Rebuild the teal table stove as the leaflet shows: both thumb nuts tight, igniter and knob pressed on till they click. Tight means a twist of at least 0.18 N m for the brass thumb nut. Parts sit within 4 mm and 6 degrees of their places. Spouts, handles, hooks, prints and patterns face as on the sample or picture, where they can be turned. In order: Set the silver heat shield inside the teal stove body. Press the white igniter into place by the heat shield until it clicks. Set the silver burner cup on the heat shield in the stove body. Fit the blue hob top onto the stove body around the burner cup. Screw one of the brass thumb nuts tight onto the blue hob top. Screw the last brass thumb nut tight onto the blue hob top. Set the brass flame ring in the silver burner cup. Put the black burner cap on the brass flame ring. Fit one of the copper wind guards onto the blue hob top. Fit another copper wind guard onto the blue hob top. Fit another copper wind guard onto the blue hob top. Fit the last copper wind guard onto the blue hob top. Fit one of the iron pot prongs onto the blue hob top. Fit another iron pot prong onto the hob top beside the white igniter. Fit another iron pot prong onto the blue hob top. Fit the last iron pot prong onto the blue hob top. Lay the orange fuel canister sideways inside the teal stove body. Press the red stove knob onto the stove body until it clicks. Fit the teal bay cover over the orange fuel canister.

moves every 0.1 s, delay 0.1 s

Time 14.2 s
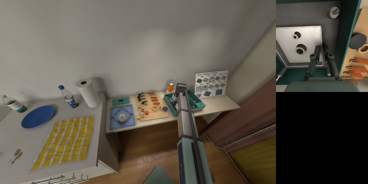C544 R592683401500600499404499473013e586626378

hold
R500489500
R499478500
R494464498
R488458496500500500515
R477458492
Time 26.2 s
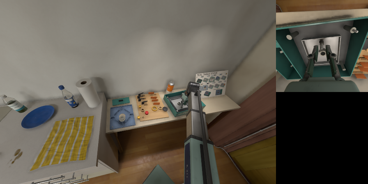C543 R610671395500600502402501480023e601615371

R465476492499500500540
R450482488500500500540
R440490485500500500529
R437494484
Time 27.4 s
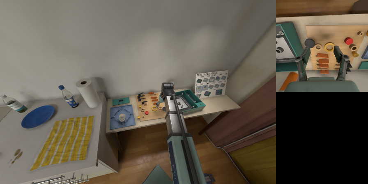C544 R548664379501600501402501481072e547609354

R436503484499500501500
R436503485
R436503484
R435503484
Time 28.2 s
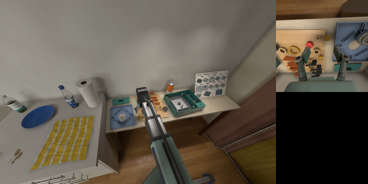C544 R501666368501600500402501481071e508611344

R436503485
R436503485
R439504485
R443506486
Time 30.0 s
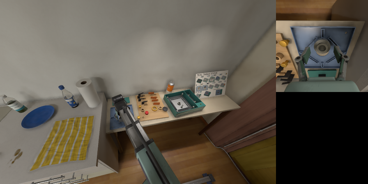C544 R465678360500600500403500476071e478622338

hold
R500502500
hold
R500500500500500500460
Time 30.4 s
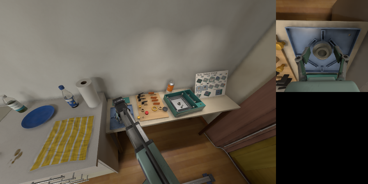C543 R465682360500600500403500475071e478624338

R500500500500500500460
R500500500500500500460
R500500500500500500460
R500500500500500500490
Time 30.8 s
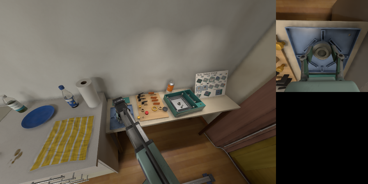C543 R465682360500600500403500475054e478624338

R500500500500500500490
R500500500500500500490
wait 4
R503493502
R509486504
R523481508
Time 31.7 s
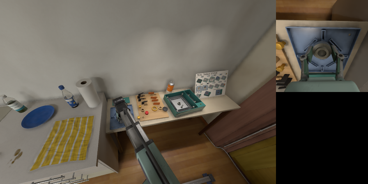C544 R467680360500600500403500475054e479623338

R538480512
R551482516
R558484518500501500500
R561487519
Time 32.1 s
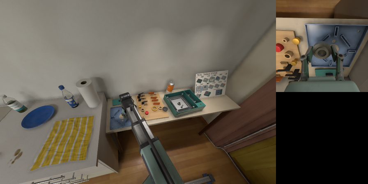C543 R483673365500600500403500476054e493617343

R562488521
R562488521
R563489520
R563489520500501499500
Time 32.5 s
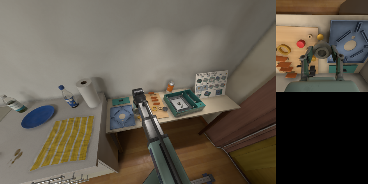C544 R505669373499600500403499476054e512614349

R562489520
R562489520
R562490520500501500500
R562490520
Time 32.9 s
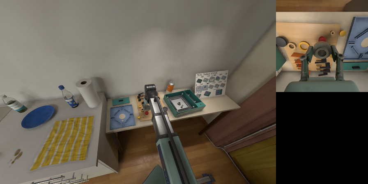C544 R527665380500600500403499477054e530610355

R562489520
R563489521
R563489521500501499500
R563489521
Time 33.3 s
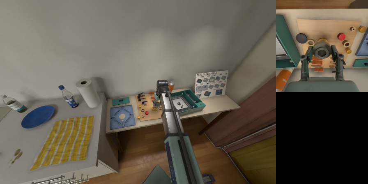C544 R550661387499600500402499478054e550607363

R563489520
R563489520
R562490520501501499500
R562493520
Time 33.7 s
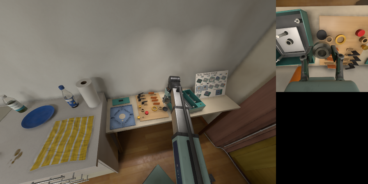C544 R572658395500600500402500479054e569604370

R562497520
R563503520500501500500
R561510520
R555521518
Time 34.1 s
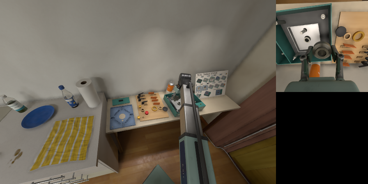C544 R595658402499600500402499480054e589604378

R545530515
R529534509
R515530504
R505519501
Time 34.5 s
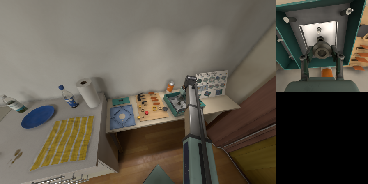C544 R607669406500600500402500480054e600614382

hold
hold
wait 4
R500501500
R500502500499500499500
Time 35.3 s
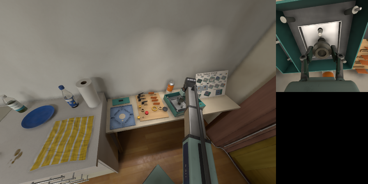C544 R608671406500600500402500480054e600616382

R500504500
R500504500
R500505500
R500505500
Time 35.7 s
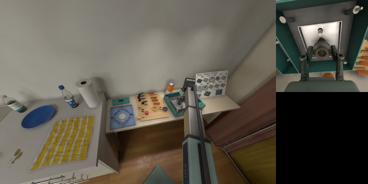C544 R608673406501600499402501480054e599617383

R500506500
R500506500
R500506500
R500506500
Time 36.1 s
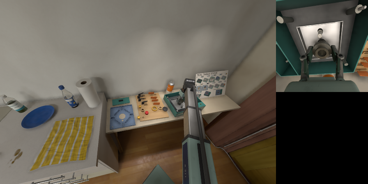C544 R608675406501600499402501480054e599619383

R500506500
R500506500
R500505500
hold
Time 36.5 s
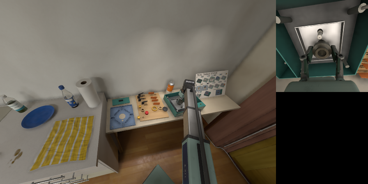C544 R608677406501600499402501480054e599621383

hold
hold
R500502500500500500512
hold
hold
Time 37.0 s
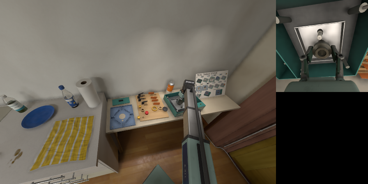C543 R608678406501600500402500480058e599621383

hold
hold
hold
R500488500500501500500
R498476500
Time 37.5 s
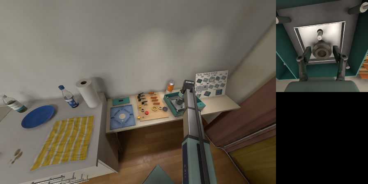C544 R608678406501600499402501480066e599621383

R488464498500503500500
R474462496500505500461
R458468493500507500500
R445477491500508500500
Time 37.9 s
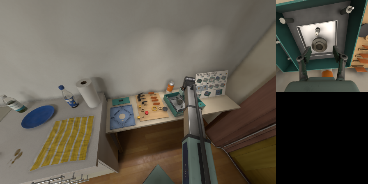C544 R602666405501600500401501484066e592610381

R438488490500509500500
R435495490500509500500
R435501490500509500500
R435503490500509500500
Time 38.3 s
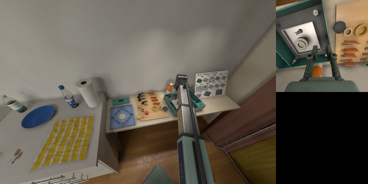C543 R580662402501600500400501495027e572607377

R435505490500509501500
R435506491500509501500
R435507491500509501500
R435507491500509501500
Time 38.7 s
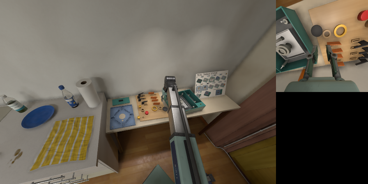C543 R557663398501600500400501507027e552609373

R435507490500509501500
R435506490500509501500
R435506490500509501500
R435507491500509501500
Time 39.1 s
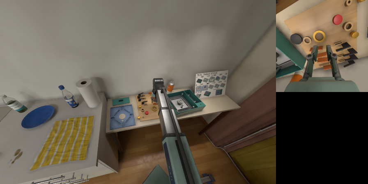C544 R533666395501600500402501518027e532611370

R435507490500509500500
R435507490500509500500
R435507490500509500500
R436507491500509501500
